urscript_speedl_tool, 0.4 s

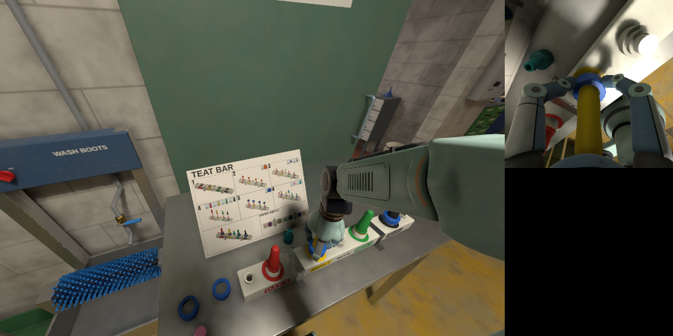R 199 489 290, 0 100 0, 52 0 -85, 44, tips 0 -29 146, 27 13 146, -26 16 146. Base. Camera 574, 0 56 83, 100 0 0

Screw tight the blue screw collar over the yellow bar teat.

speedl(in_tool([0.002, 0.001, -0.002, -0.01, 0.02, 0.93]), a=5)
rq_move(203)
set_thumb([0.000, 0.000, 0.000])
set_index([-0.002, 0.007, -0.001])
set_middle([-0.004, -0.004, -0.002])
set_base([0.000, 0.000, 0.000])
